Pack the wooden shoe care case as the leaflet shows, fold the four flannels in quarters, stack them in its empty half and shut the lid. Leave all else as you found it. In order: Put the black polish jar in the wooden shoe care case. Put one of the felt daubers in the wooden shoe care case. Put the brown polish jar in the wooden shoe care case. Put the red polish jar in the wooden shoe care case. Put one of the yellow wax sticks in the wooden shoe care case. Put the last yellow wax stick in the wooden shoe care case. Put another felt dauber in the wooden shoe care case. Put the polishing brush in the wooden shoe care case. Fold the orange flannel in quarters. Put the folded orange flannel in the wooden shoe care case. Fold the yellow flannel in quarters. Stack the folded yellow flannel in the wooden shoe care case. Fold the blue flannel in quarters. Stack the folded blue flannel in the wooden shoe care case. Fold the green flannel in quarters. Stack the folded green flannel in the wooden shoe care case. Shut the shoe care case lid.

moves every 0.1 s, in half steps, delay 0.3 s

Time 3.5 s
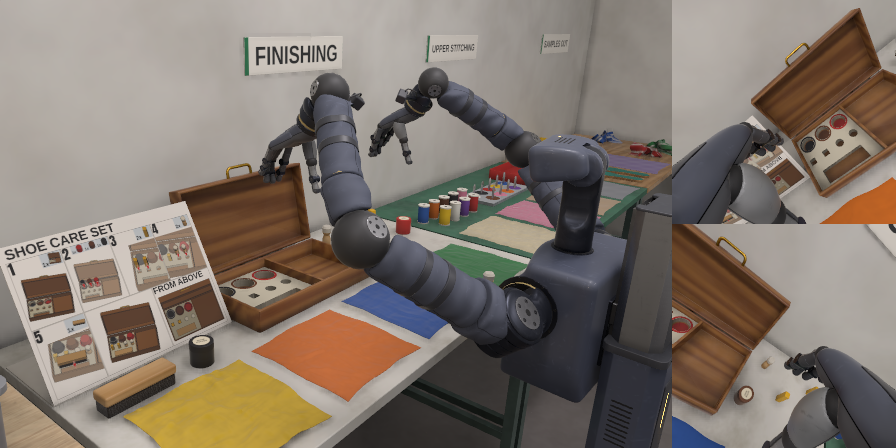C518 R538579635500600500425500567096t515488623i521606624m504606625r487607622l472604602e624572634 L482576554500600500575500434096t515512623i521394624m504394625r487393622l472396602e513579477

hold
E500510
E500535
E500568
E500597
E500610
E500604
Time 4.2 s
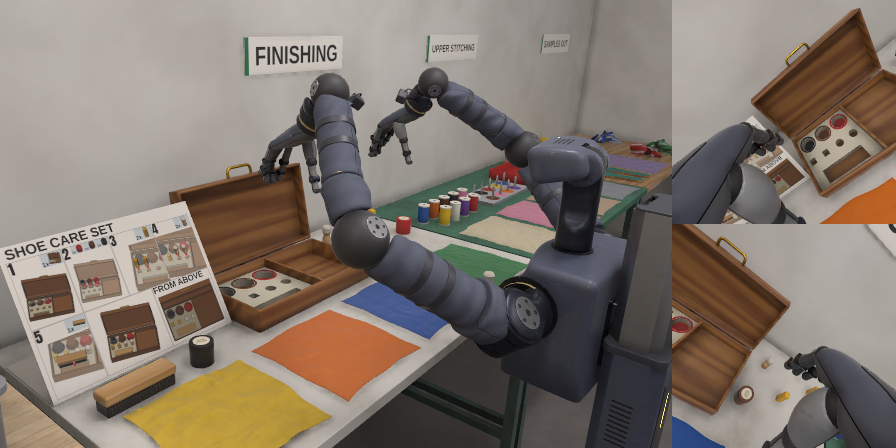C518 R538579635500600500425500566096t515488623i521606624m504606625r487607622l472604602e624572634 L482576554500600500575500434096t515512623i521394624m504394625r487393622l472396602e513579477

E500579
hold
hold
hold
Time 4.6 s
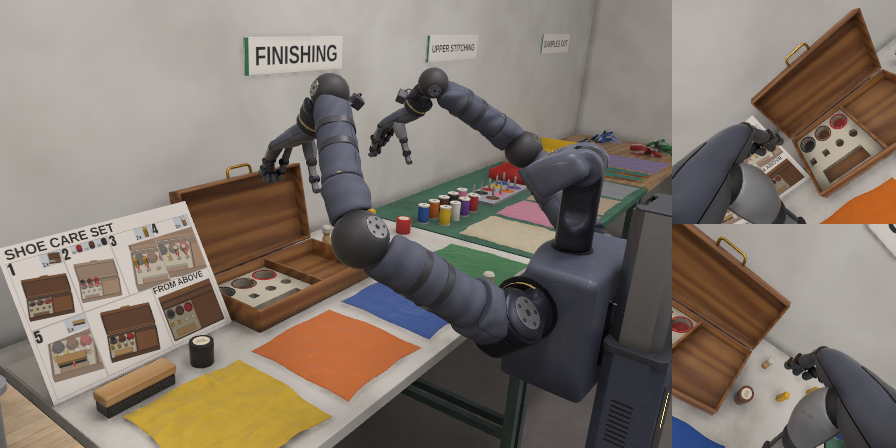C518 R538579635500600500425500566096t515488623i521606624m504606625r487607622l472604602e624572634 L482576554500600500575500434096t515512623i521394624m504394625r487393622l472396602e513579477

hold
hold
hold
hold
hold
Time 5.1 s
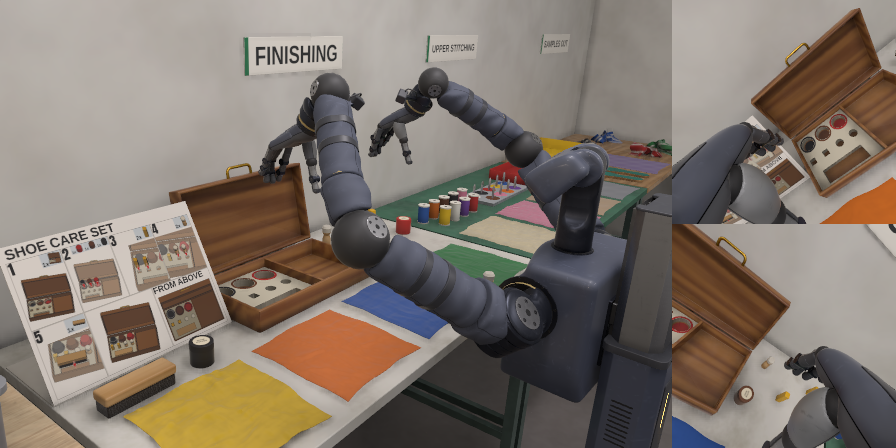C518 R538579635500600500425500566096t515488623i521606624m504606625r487607622l472604602e624572634 L482576554500600500575500434096t515512623i521394624m504394625r487393622l472396602e513579477

hold
Re503494508 Le497496495
R500502500e505490511 L500502500e495492489
Re507486515 Le494490487
Re507486515 Le494490487
Re507482515 Le493486485
Re508480516 Le495484484
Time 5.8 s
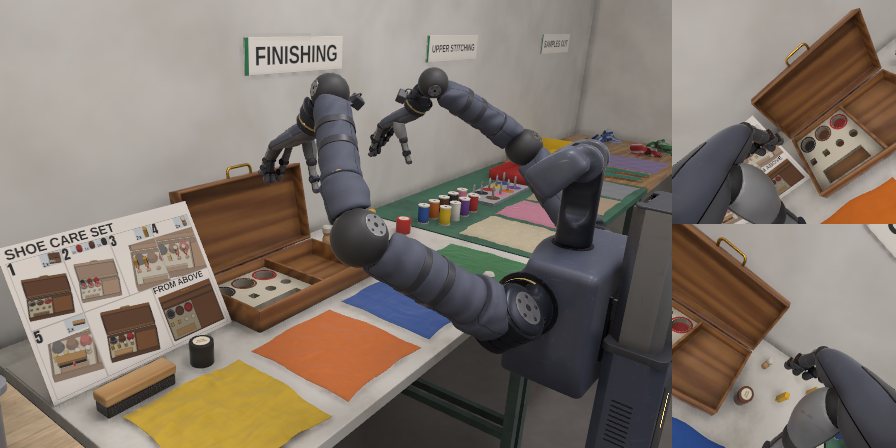C518 R538579635500600500425500566096t515488623i521606624m504606625r487607622l472604602e624571636 L482577554500600500575500434096t515512623i521394624m504394625r487393622l472396602e513578476

Re508480516 Le494482483
Re506480517 Le494482483
Re506478517 Le494480483
Re508476516 Le495480484
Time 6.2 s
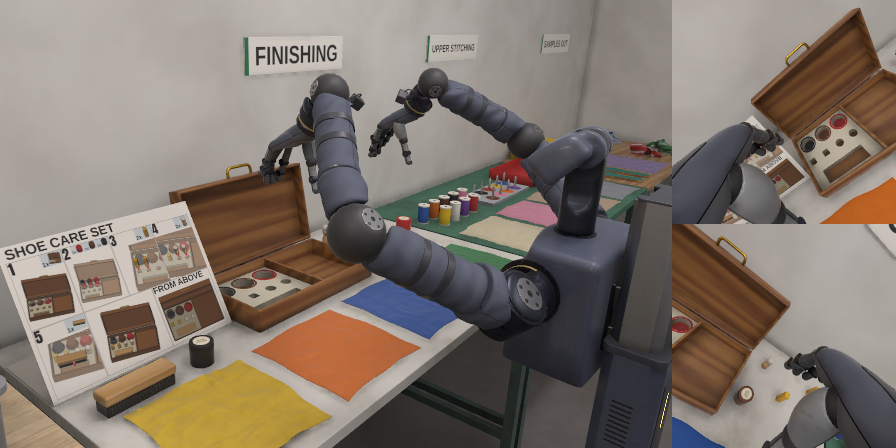C518 R538579635500600500425500566096t515488623i521606624m504606625r487607622l472604602e626567639 L482577554500600500575500434096t515512623i521394624m504394625r487393622l472396602e512575473

Re507476515 Le495480484
Re507476515 Le496480486
Re506476513 Le496478486
Re504478514 Le496478486
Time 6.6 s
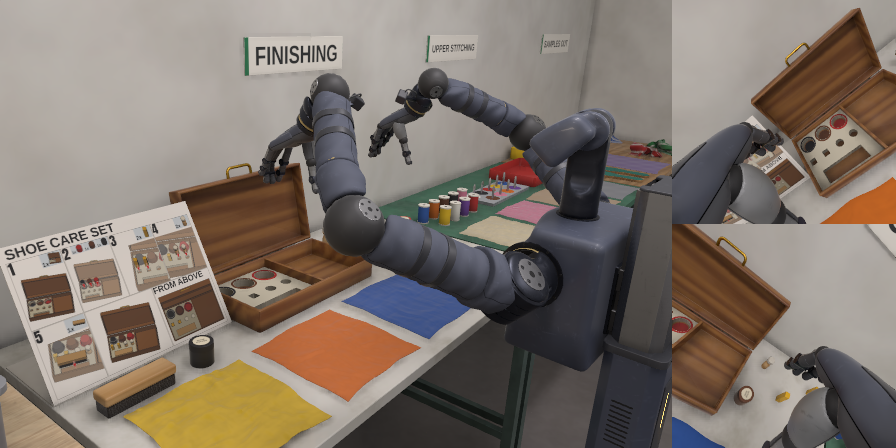C518 R538580635500600500425500566096t515488623i521606624m504606625r487607622l472604602e627563642 L482577554500600500575500434096t515512623i521394624m504394625r487393622l472396602e510570470

Re506476513 Le496478486
Re504480510 Le498480489
R502498499e503484508 L502498499e499484491
Re502488506 Le498488494
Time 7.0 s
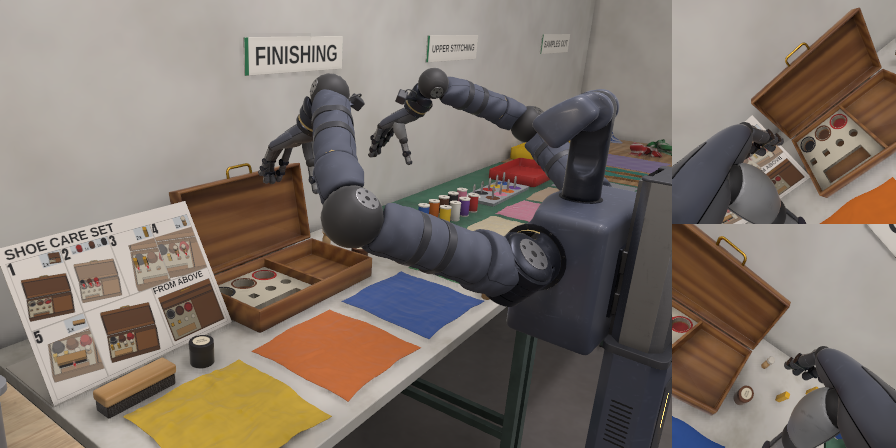C518 R538579635500600500425500567096t515488623i521606624m504606625r487607622l472604602e628558645 L482577554500600500575500434096t515512623i521394624m504394625r487393622l472396602e509566467

R500498500 L500498500
Re501494502 Le501494497
hold
hold
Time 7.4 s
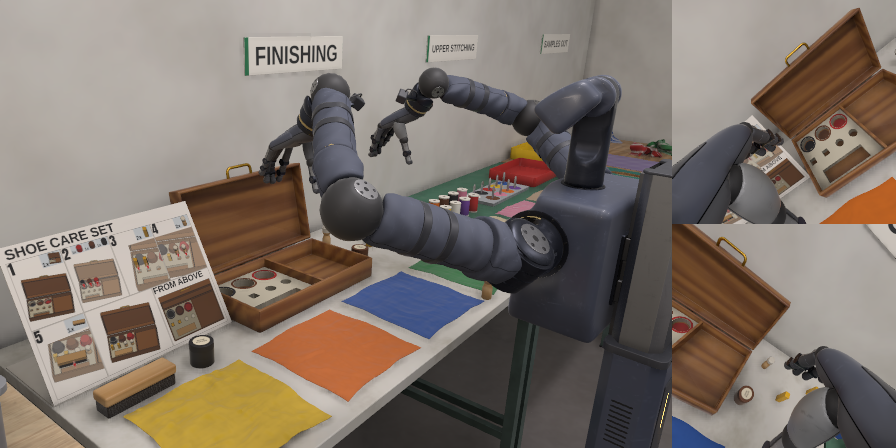C518 R538579635500600500425500566096t515488623i521606624m504606625r487607622l472604602e629554647 L482577554500600500575500434096t515512623i521394624m504394625r487393622l472396602e509562465

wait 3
Lr500502500
Li501500500m501500500r500520501l501508504
Li502500500r501551487l503537506
Li502500500m502500500r502562457l507561486
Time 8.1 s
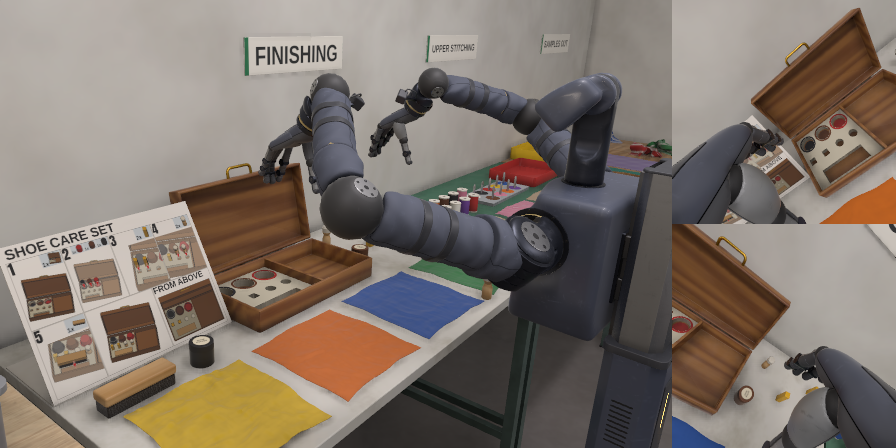C518 R538579635500600500425500566096t515488623i521606624m504606625r487607622l472604602e629553647 L482577554500600500575500434096t515512623i521394624m504394625r487393622l472396602e509561464

Lr502542447l506553460
Lr502515463l505526456
Lr501501487l501504474
Lr500500498
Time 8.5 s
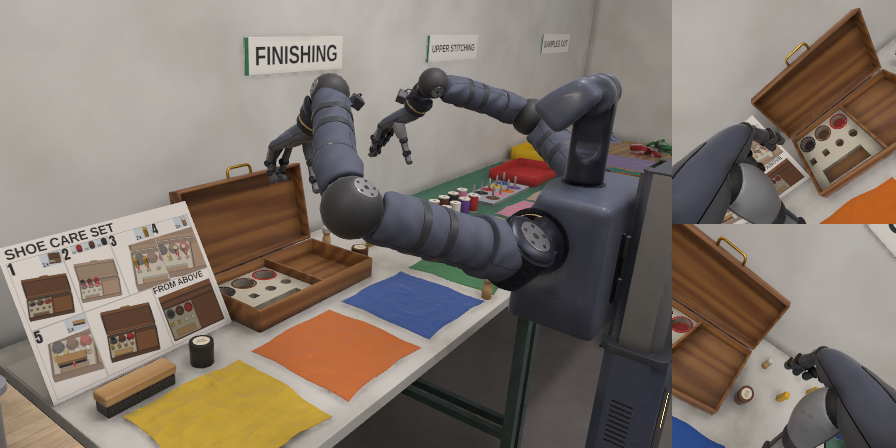C518 R538579635500600500425500566096t515488623i521606624m504606625r487607622l472604602e629553647 L482577554500600500575500434096t515512623i523395624m506394625r489455594l476449600e509561464

L499502498t500496501i501507501m500504500r500499496l500499495
L489512490t500488501i501515501m500512500l500500496
L474526478i500514501m500512500
L457544466t500489500i500504500m500511500
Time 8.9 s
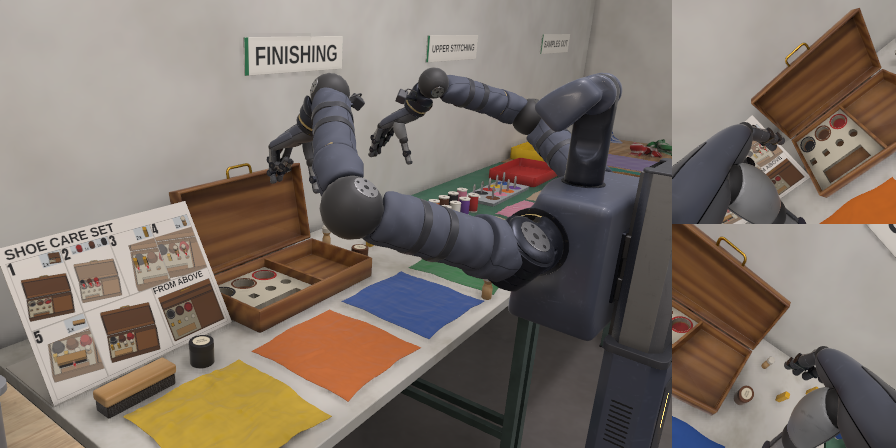C518 R538579635500600500425500566096t515488623i521606624m504606625r487607622l472604602e629553647 L482577554500600500575500434096t515512623i523395624m506394625r490460570l479461563e509561464

L444558457t500495500i500502500m500505500
L439562453t500496501m500501500
L441562452t500489501i500507500m500504500r500500498l500499498
L441562452t500497500i499500500m500501500r499500500l500500499
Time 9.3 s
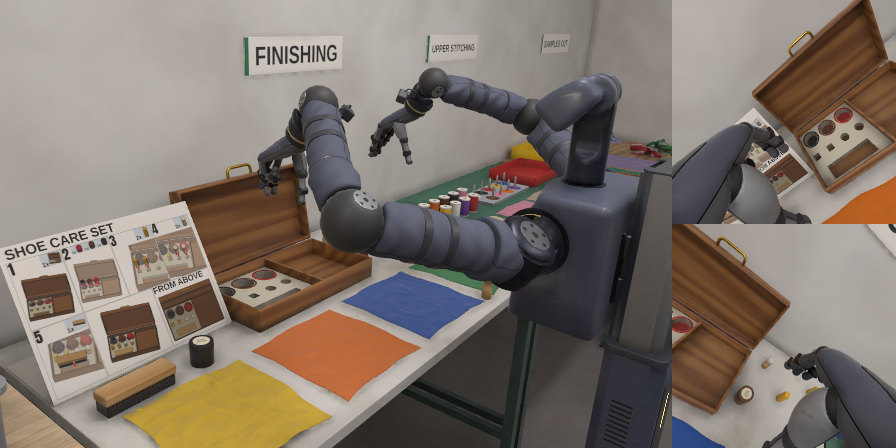C518 R538579635500600500425500566096t515488623i521606624m504606625r487607622l472604602e629553647 L475583549500600500575500434075t515498624i524408626m506408625r490460566l479461560e509566461

L441564452t500493500i500501500m500504500r500500499l500500499
L441564452t500505499i500498500m500499500r500500501l500500501e510524475
L441562452e511520476
L441560452m500499500e508518483
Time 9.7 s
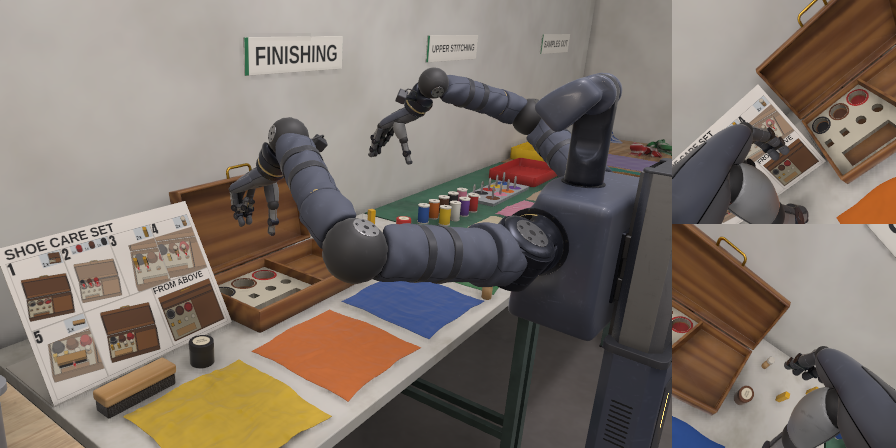C518 R538579635500600500425500566096t515488623i521606624m504606625r487607622l472604602e629553647 L463597539500600500575500434065t515492625i523412626m506411625r490460565l479461559e510574453

L442564454
L443566456
L447570458
L456576464
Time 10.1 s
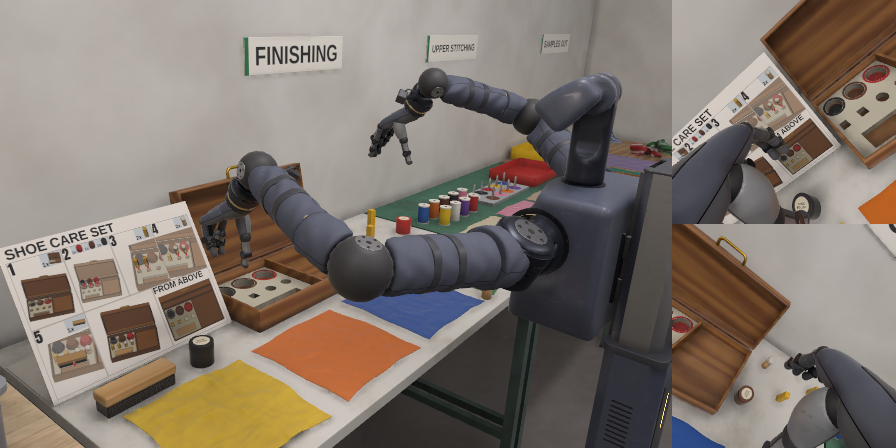C518 R538579635500600500425500567096t515488623i521606624m504606625r487607622l472604602e629553647 L450610528500600500575500434070t515496624i524411626m506410625r490460566l478461560e512579449

L466582472
L480582484
L494574494
L499556498
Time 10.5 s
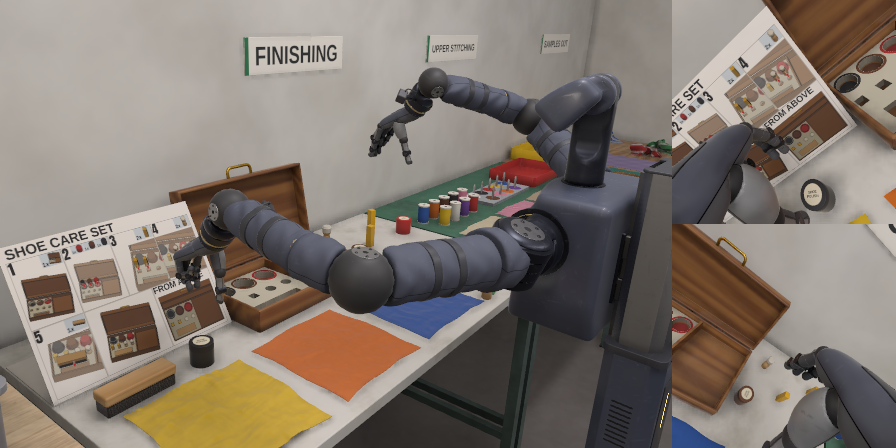C518 R538579635500600500425500566096t515488623i521606624m504606625r487607622l472604602e629553647 L439626520501600500575500434070t515496624i524411626m506410625r490460566l478461560e513583447

L502538499
L502520499
hold
L501500502
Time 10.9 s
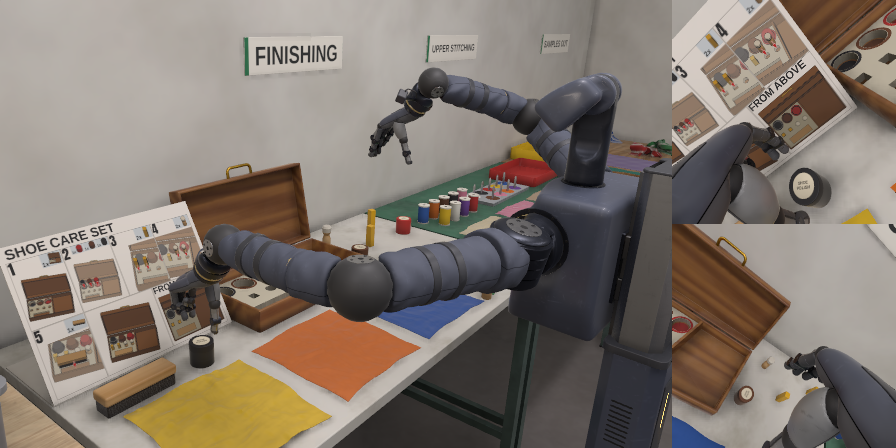C518 R538579635500600500425500566096t515488623i521606624m504606625r487607622l472604602e629553647 L437641519500600500575500434070t515496624i524411626m506410625r490460566l478461560e513586447

hold
L501502502
L500520500
L500538500
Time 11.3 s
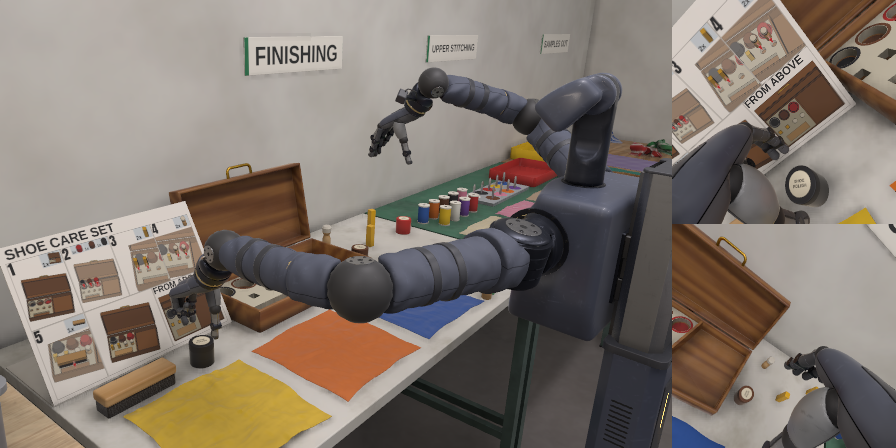C518 R538579635500600500425500566096t515488623i521606624m504606625r487607622l472604602e629553647 L438642519500600500575500434070t515496624i524411626m506410625r490460566l478461560e513587447

L497548499e496500509
L500544500
L500526500
hold
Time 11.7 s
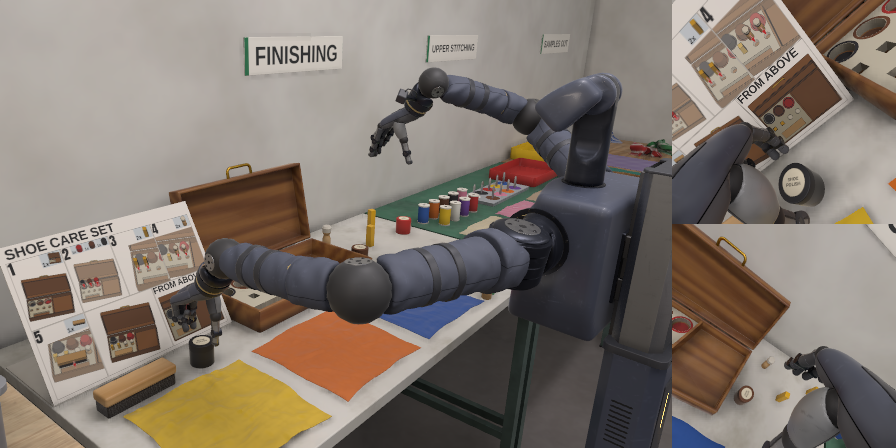C518 R538579635500600500425500566096t515488623i521606624m504606625r487607622l472604602e629553647 L438648519500600500575500434070t515496624i524411626m506410625r490460566l478461560e512587448

hold
hold
hold
Lt500494500i500503500m500504500
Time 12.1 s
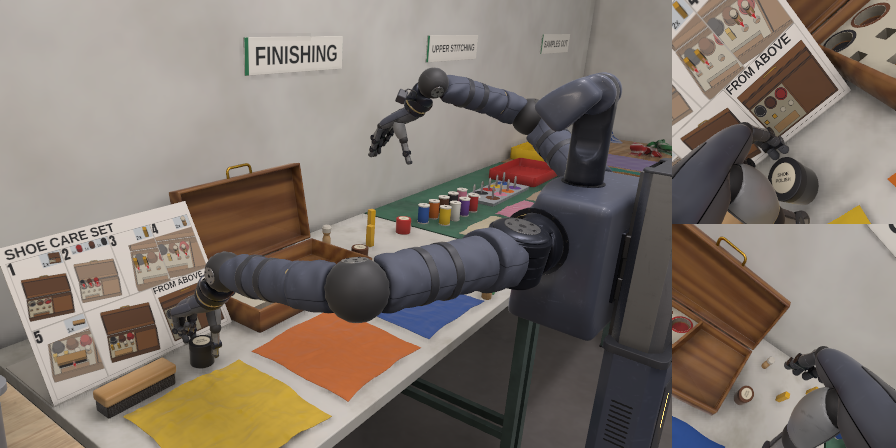C518 R538579635500600500425500566096t515488623i521606624m504606625r487607622l472604602e629553647 L437653519500600500575500434070t515496624i524411626m506410625r490460566l478461560e512587449

Li500504500m500505500
Lt500494500m500505500
Lt500495500i500504500m500505500
Lt500495500i500504500m500505500
Lt500496500i500504500m500505500
Lt500496500i500505500m500505500
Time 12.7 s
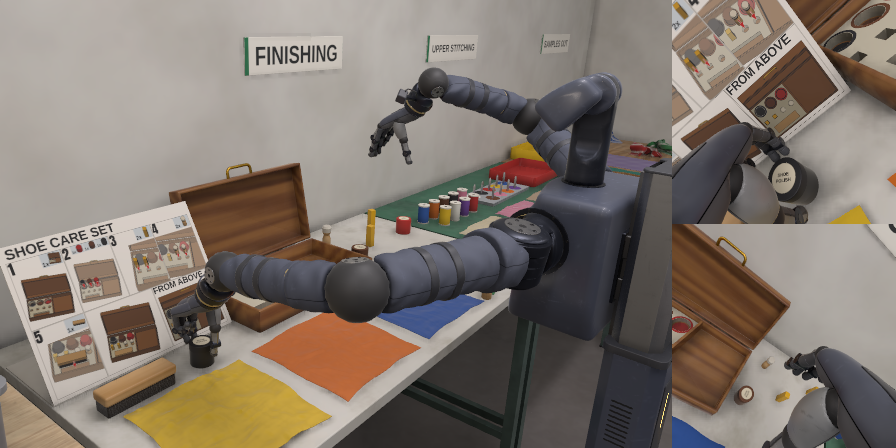C518 R538579635500600500425500566096t515488623i521606624m504606625r487607622l472604602e629553647 L437653519500600500575500434061t515490624i524414626m506415625r490460566l478461560e512587449

Lt500496500i500505500m500505500
Li500505500m500505500
Lt500501500i500505500m500501500
Li500506500
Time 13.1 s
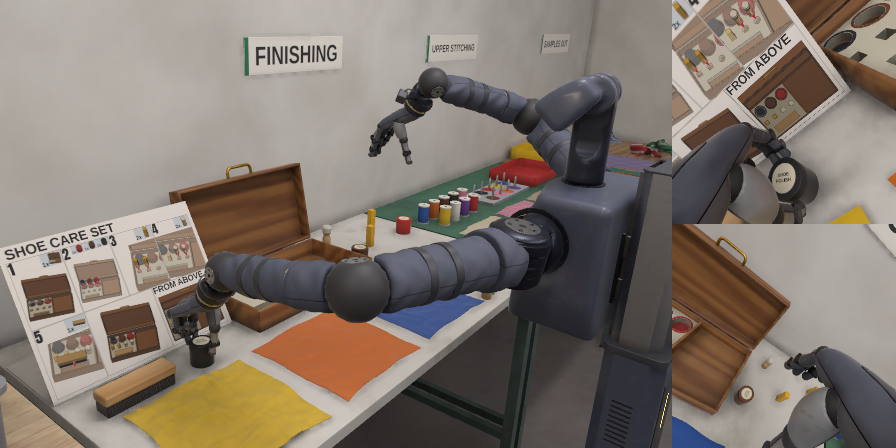C518 R538579635500600500425500566096t515488623i521606624m504606625r487607622l472604602e629553647 L437653519500600500575500434050t515485624i524419626m506421625r490460566l478461560e512587449

Lt500499500i500501500m500501500
Lt500490499i500503499m500505499r500500499l501500499
Lt501482498i499506499m500508498r500500497l501500497
Lt501478496i499509498m500510497
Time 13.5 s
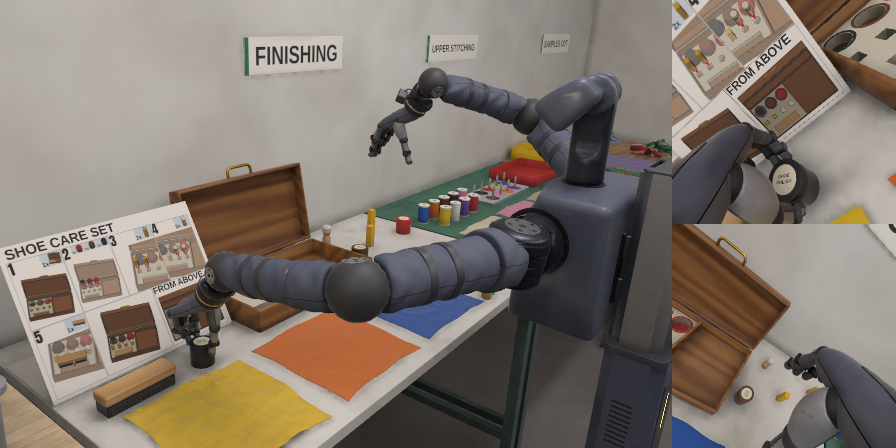C518 R538579635500600500425500566096t515488623i521606624m504606625r487607622l472604602e629553647 L437652519500600500575500434047t515486624i524425626m506423626r490460566l478461560e512587449

Lr500500497l501500497
Lt502479496i499511498m500512497r500500497l501500498
Ll500500498
Lr500500497l500500498
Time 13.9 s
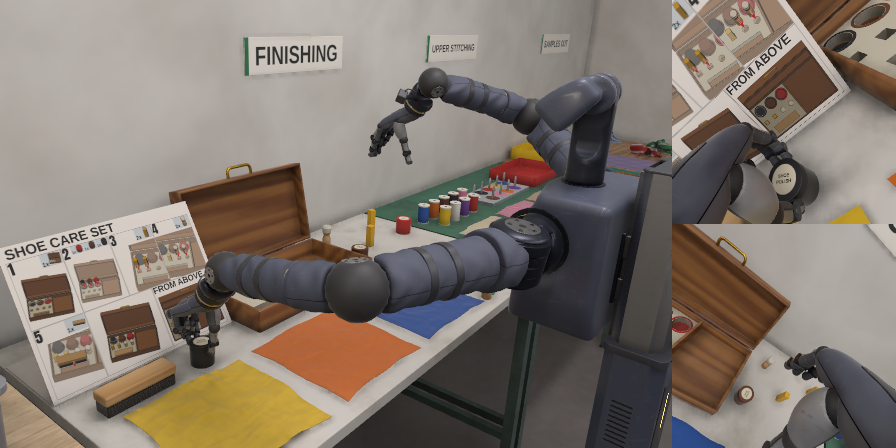C518 R538579635500600500425500566096t515488623i521606624m504606625r487607622l472604602e629553647 L437653519500600500575500434043t515483624i524425626m506424625r490460563l479461557e512587449

Lt501484497i499508499m500508498
Lt500495499i500503499m500503499r500500501l501500500
Lt500501500i500499500m500499500l500500501
Lt500502500i500498500m500498500
Lt500503500i500496500m500496500l500500501
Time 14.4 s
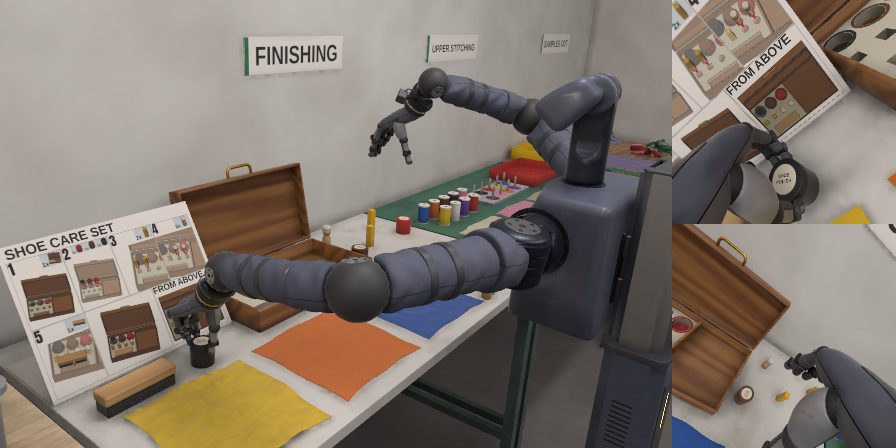C518 R538579635500600500425500566096t515488623i521606624m504606625r487607622l472604602e629553647 L437652519500600500575500434043t515483624i524425625m506425625r490460559l479461554e512587449

Lt500504500i500496500m500496500
Lt500504500i500495500m500495500r500500502l500500502
hold
Lt500501500r500500502
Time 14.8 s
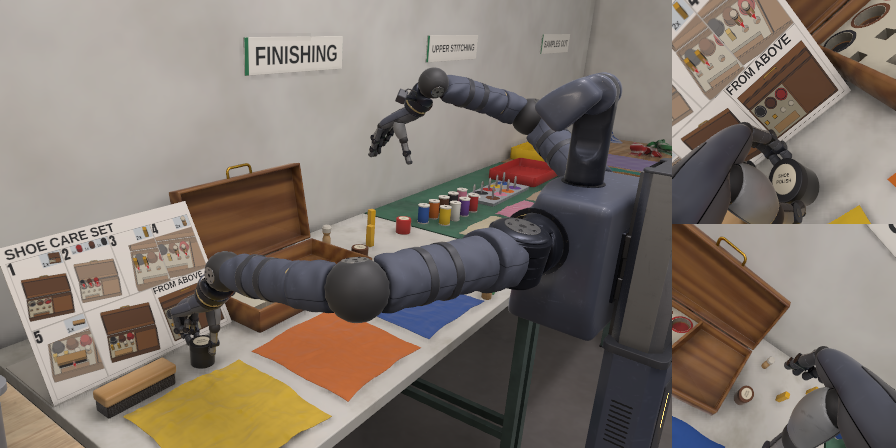C518 R538579635500600500425500566096t515488623i521606624m504606625r487607622l472604602e629553647 L437652519500600500575500434049t515486624i524422625m506421625r490460561l479461555e512587449

Lr500500502l500500502
Lr500500502
hold
Lr500500502l501500501
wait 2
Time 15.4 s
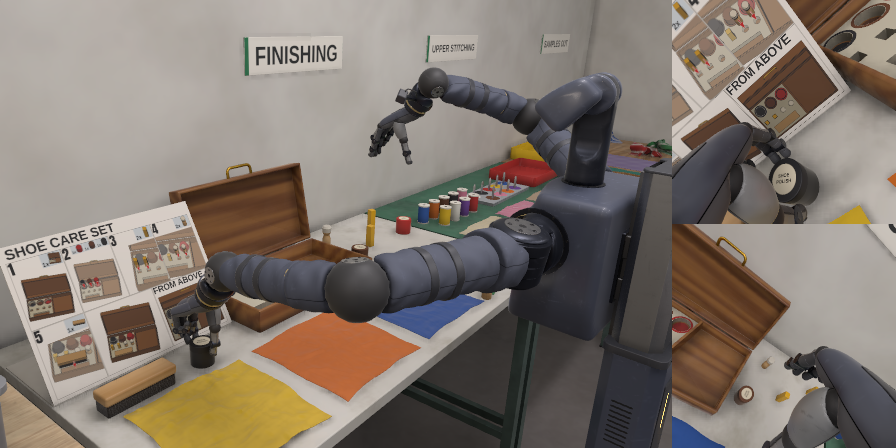C518 R538579635500600500425500566096t515488623i521606624m504606625r487607622l472604602e629553647 L437653519500600500575500434057t515489624i524418625m506417625r490460565l479461559e512587449

L501500502494502506500
L502500503488502510500
L503500505484500512500
L502500503485500514500
L502500503487500513500
L503500501488500510500
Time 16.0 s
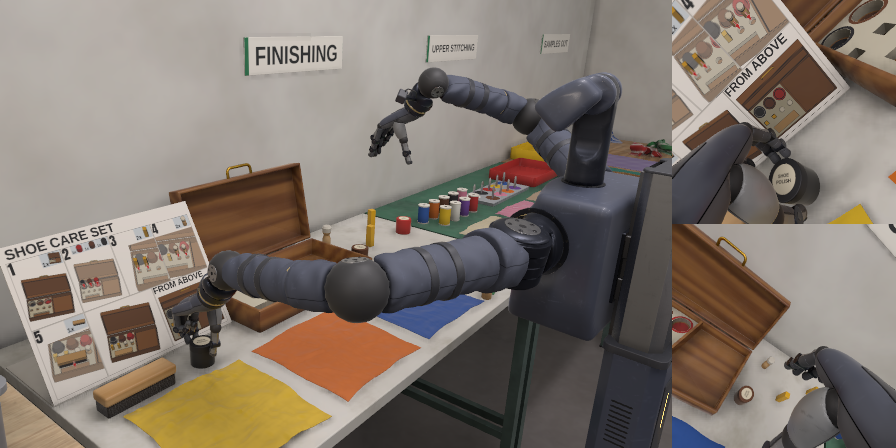C518 R538579635500600500425500566096t515488623i521606624m504606625r487607622l472604602e629553647 L437653519496600496574500433057t515489624i524418625m506417625r490460566l479461559e512587449

L501498502491500508500
hold
hold
hold
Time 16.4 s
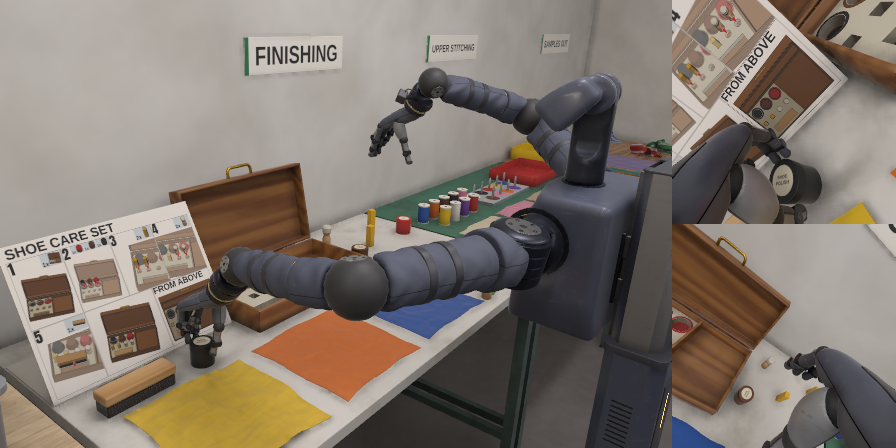C518 R538579635500600500425500566096t515488623i521606624m504606625r487607622l472604602e629553647 L437653519488598486575500433057t515489624i524418625m506417625r490460566l479461559e511587449

Lt500495500i500505500m500505500
hold
Lt500495500i500505500m500505500
Lt500496500i500505500m500505500
Lt500496500i500505500m500505500
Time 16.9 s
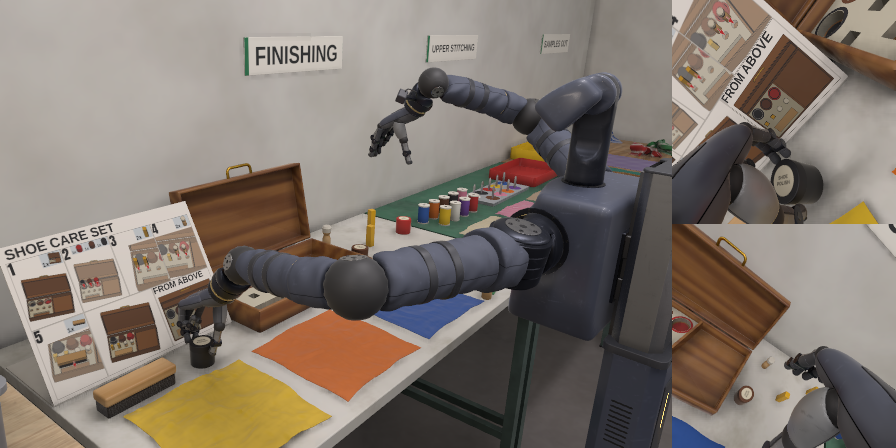C518 R538579635500600500425500566096t515488623i521606624m504606625r487607622l472604602e629553647 L437652519486598484575500433055t515488624i524419625m506418625r490460566l479461559e511587450

Lt500501500i499501500m500501500
Lt500492499i499503499m500503499r500500499
Lt501484498i499506499m500506498r500500497l500500497
Lt502478496i499509498m500509497
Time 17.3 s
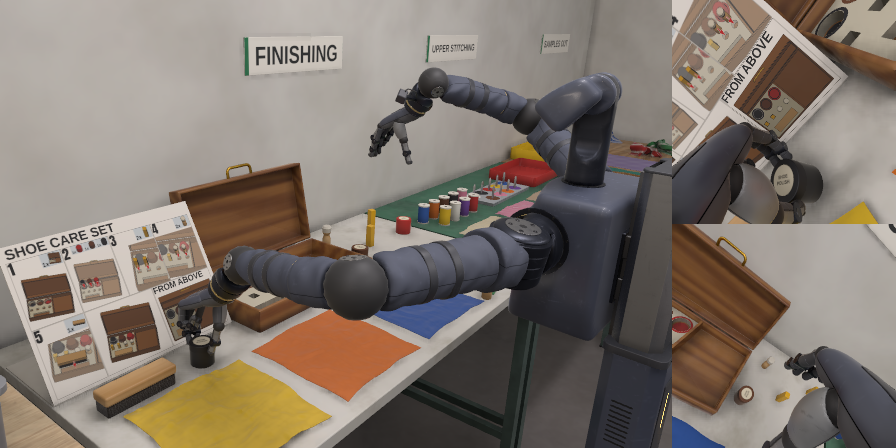C518 R538579635500600500425500566096t515488623i521606624m504606625r487607622l472604602e629553647 L437652519486598484575500433045t515485625i524425626m506424626r490460566l479461559e511587450

Lr500500497
Lt501479496i499511498m500511497r500500497l501500498
Ll501499498
Lr500500497l500499498
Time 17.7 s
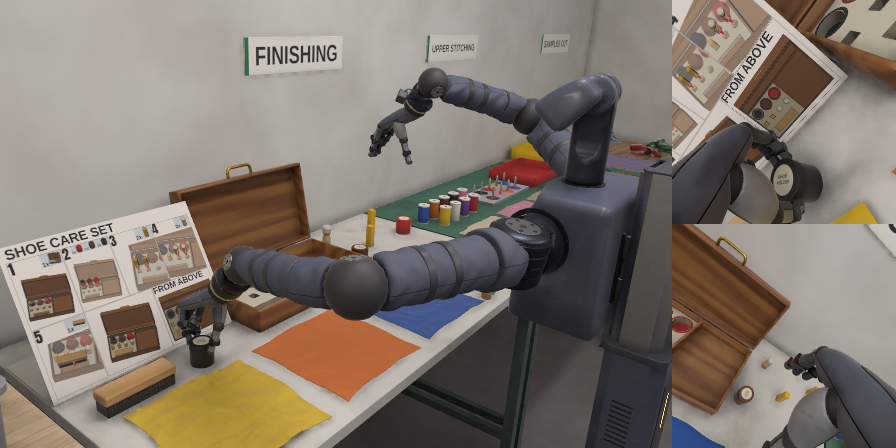C518 R538579635500600500425500566096t515488623i521606624m504606625r487607622l472604602e629553647 L437652519486598484575500433043t515483624i524425625m506425625r491460563l479461557e511587450

hold
Lr499500497l500500498
L503492501
L503476501500502500500r500499498l500499498
L503452501500504500500
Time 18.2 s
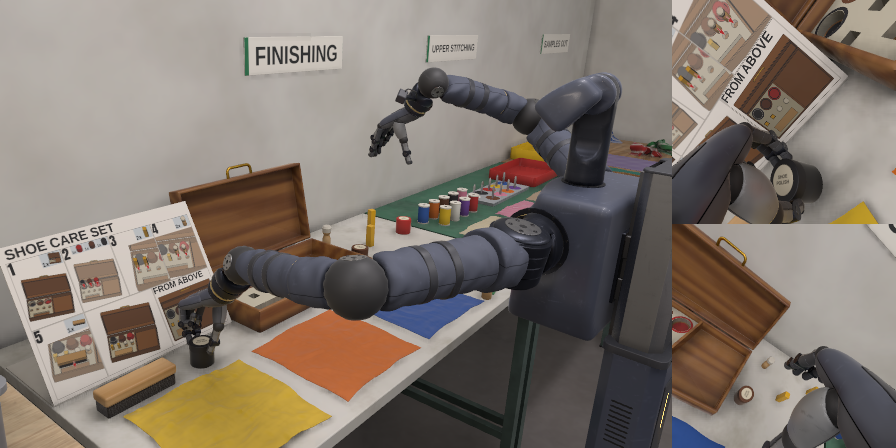C518 R538579635500600500425500566096t515488623i521606624m504606625r487607622l472604602e629553647 L437652519486598484575500433043t515483624i524425625m506425625r491460560l479460554e511587450

L504432502500504500500
L509426513500506500500t502479495r500499499l500499499
L516432532500510500500
L523450551500514500500
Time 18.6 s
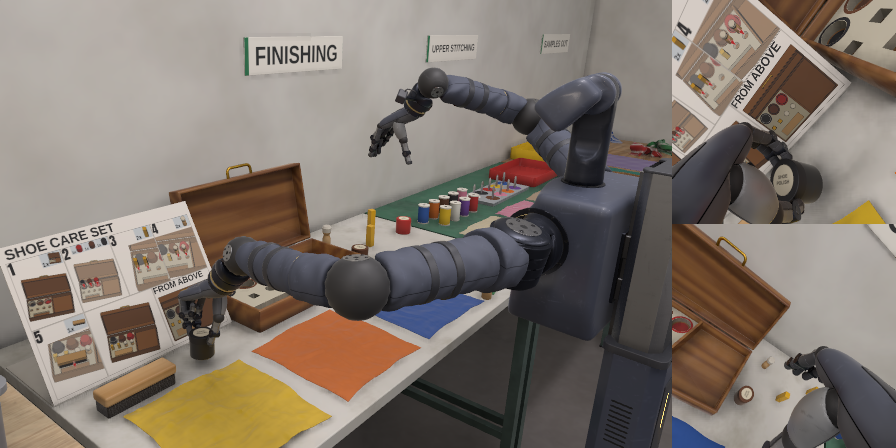C518 R538579635500600500425500566096t515488623i521606624m504606625r487607622l472604602e629553647 L438646519486598484573500432043t515483624i524425625m506425625r490460557l479459552e512586449

L529472564500518500500t502479496r499499499
L531488570500518500500e485482529
L532496572500518500500
L533496574500516500500
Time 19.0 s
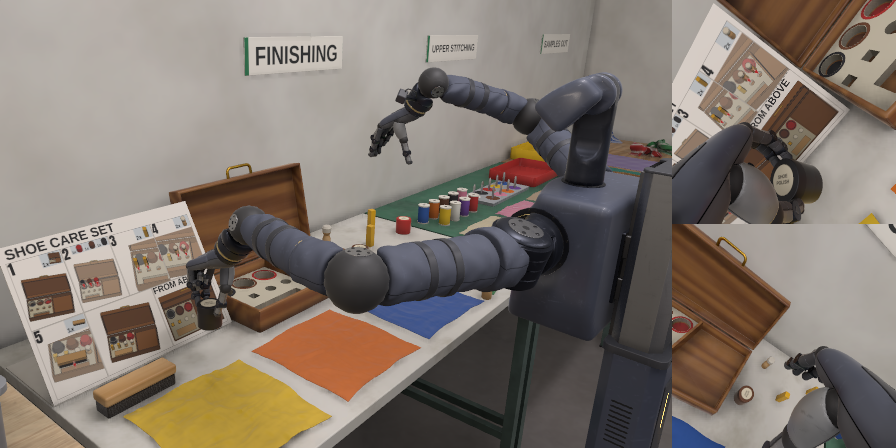C518 R538579635500600500425500566096t515488623i521606624m504606625r487607622l472604602e629553647 L442634527484598486568500426043t515483624i524425625m506425625r490459557l478458551e511584450

L533498574500516500500
L527498575500516500500
L520498575502518499500
L508500576502520499500
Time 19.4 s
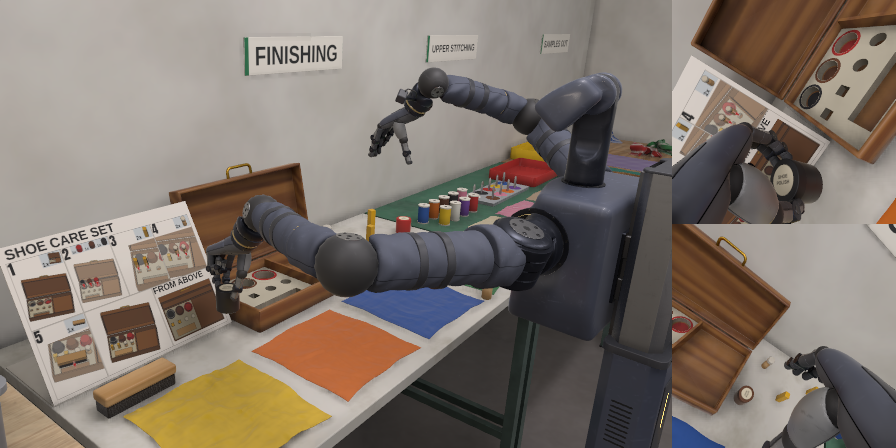C518 R538579635500600500425500566096t515488623i521606624m504606625r487607622l472604602e629553647 L448633543483598488558500418043t515483624i524425625m506425625r490458556l478458551e508581457

L495498577500520500500
L479500575500522500500e481492571
L468500573501522502500
L460502568501520502500
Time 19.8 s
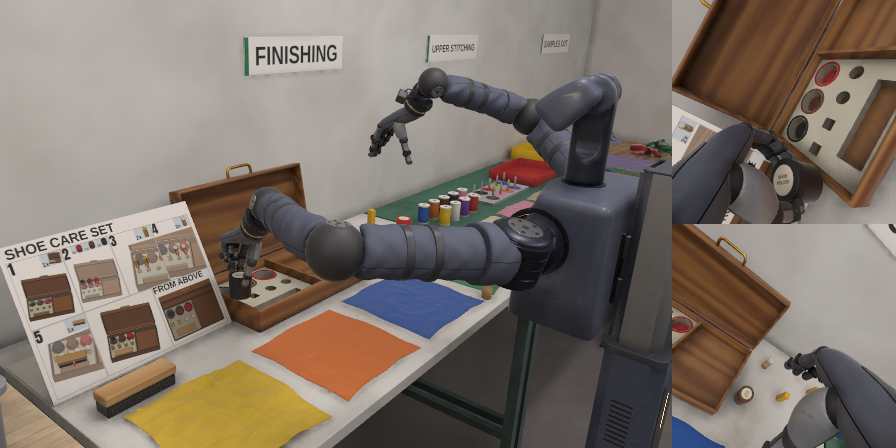C518 R538579635500600500425500566096t515488623i521606624m504606625r487607622l472604602e629553647 L451632559482598490546500411043t515483624i524425625m506425625r490458556l478458551e503580467

L459502566500520500500
L458504565500522500500
L460512564501522502500
L467526549501516502500
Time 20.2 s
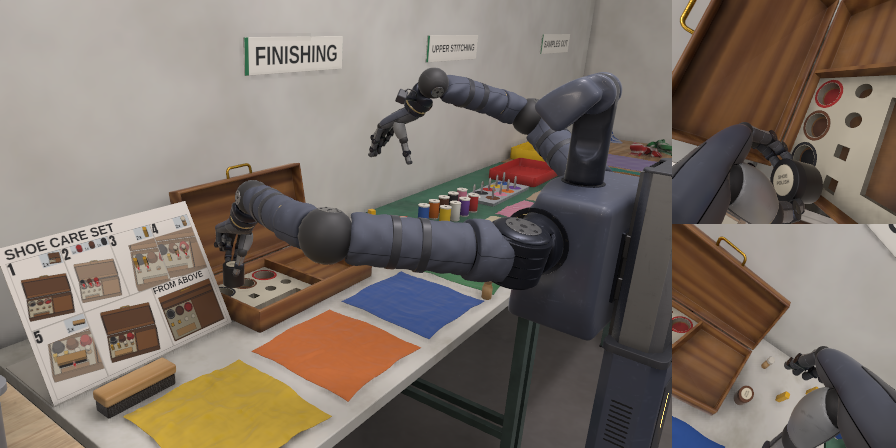C518 R538579635500600500425500566096t515488623i521606624m504606625r487607622l472604602e629553647 L444633574480598493531500405043t515483624i524425625m506425625r490458556l478458551e500580483

L480544525501508502500
L489546505
L496538498
L499522498
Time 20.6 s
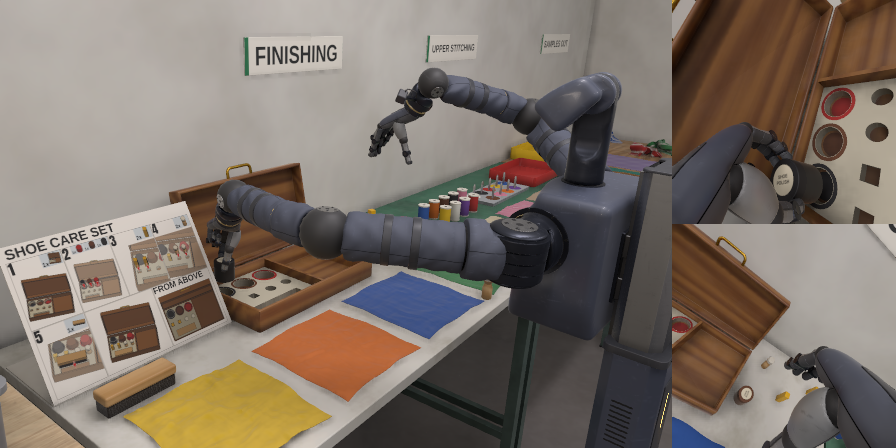C518 R538579635500600500425500567096t515488623i521606624m504606625r487607622l472604602e629553647 L437637586480598496518500402043t515483624i524425625m506425625r490458556l478458551e499586502

hold
L500500500
hold
hold
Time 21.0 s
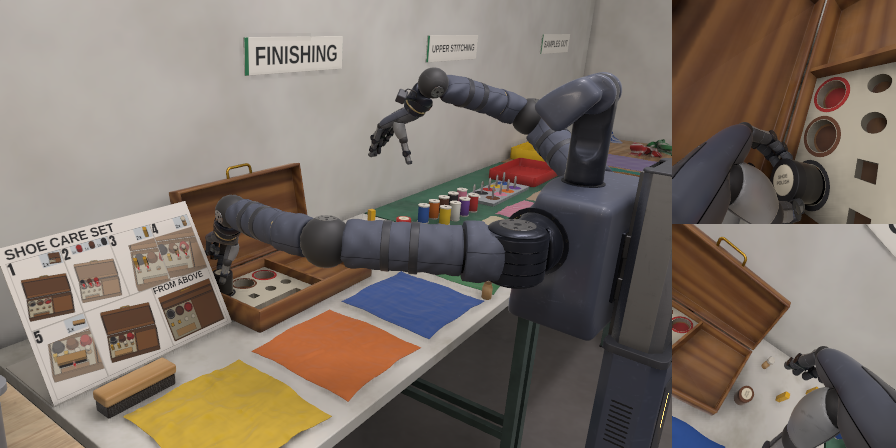C518 R538579635500600500425500566096t515488623i521606624m504606625r487607622l472604602e629553647 L436645586479598497518500402043t515483624i524425625m506425625r490458556l478458551e499590505

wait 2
L497500499
L496500500
L498502501
L500504500
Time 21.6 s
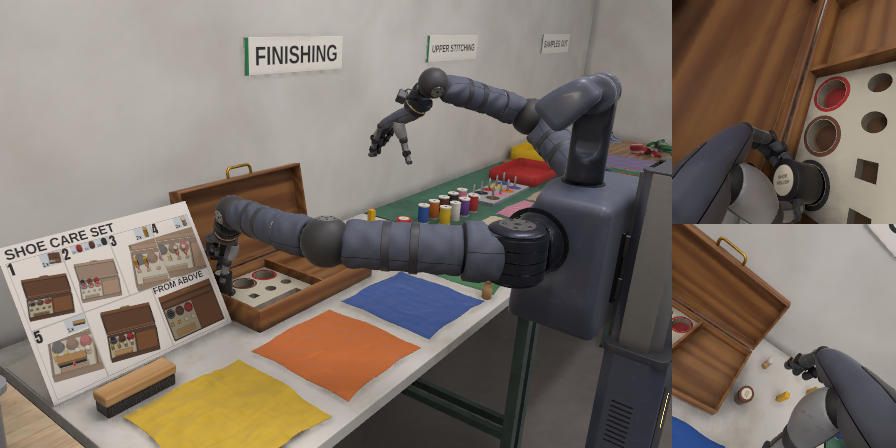C518 R538579635500600500425500566096t515488623i521606624m504606625r487607622l472604602e629553647 L436645586479598497518500402043t515483624i524425625m506425625r490458556l478458551e499591505

L500504500t503479496r500499500
L500504500
L501506502e501494502
L500506500e499496503
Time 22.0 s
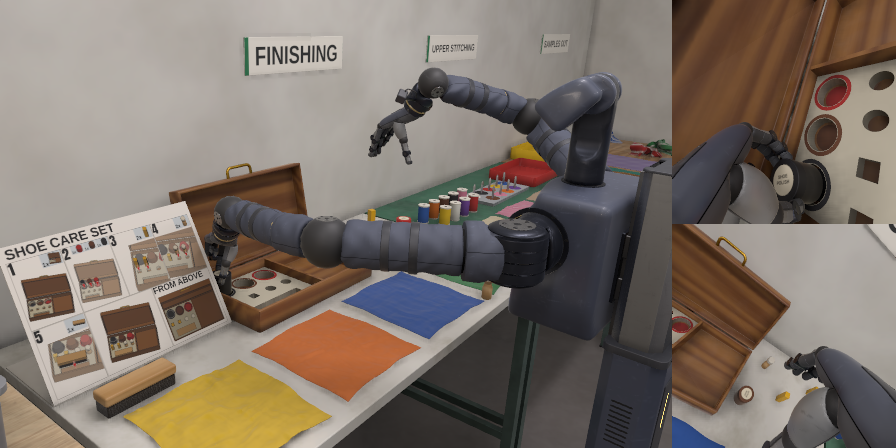C518 R538579635500600500425500566096t515488623i521606624m504606625r487607622l472604602e629553647 L435645586479598497518500402043t515483624i524425625m506425625r490458556l478458551e499591505

L500506500
L500506500
L500504500
L502506499
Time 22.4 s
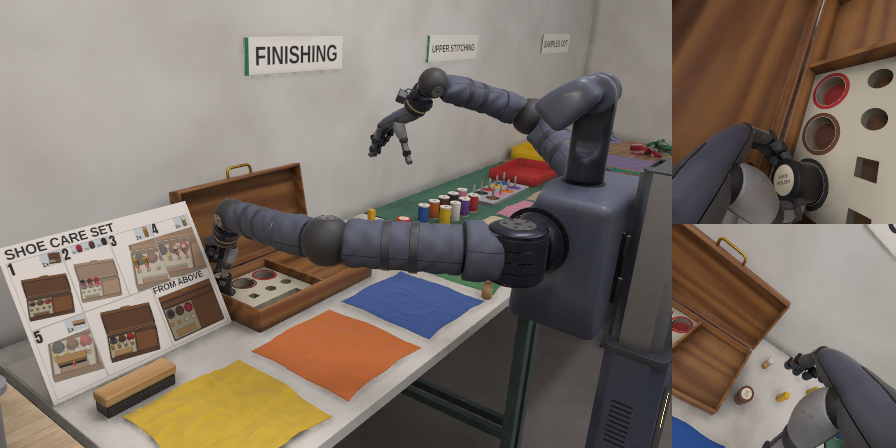C518 R538579635500600500425500567096t515488623i521606624m504606625r487607622l472604602e629553647 L435647587479598497518501402043t516483624i524425625m506425625r490457556l478458551e500591506

L502506499
L500506500
L500506500
L500506500
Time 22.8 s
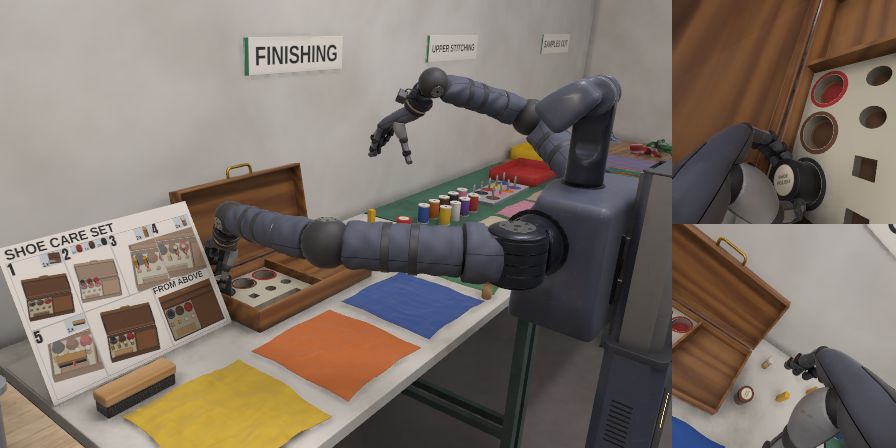C518 R538579635500600500425500566096t515488623i521606624m504606625r487607622l472604602e629553647 L435648586479598497518501402043t516483624i524425625m506425625r490457556l478458551e500592506

L500506500t500479496m500509498
L500506500
L500506500
hold
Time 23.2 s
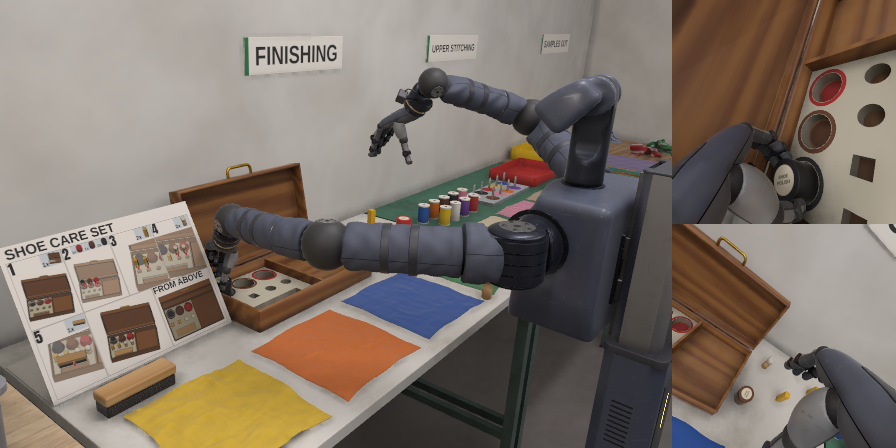C518 R538579635500600500425500566096t515488623i521606624m504606625r487607622l472604602e629553647 L435649586479598497518501402043t516483624i524425625m506426625r490457556l478458551e500592506

hold
Lt500489499i499505500m500505499
L501504497t501500500i500501500m500501500
L501502497t500501500i500498500m500498500
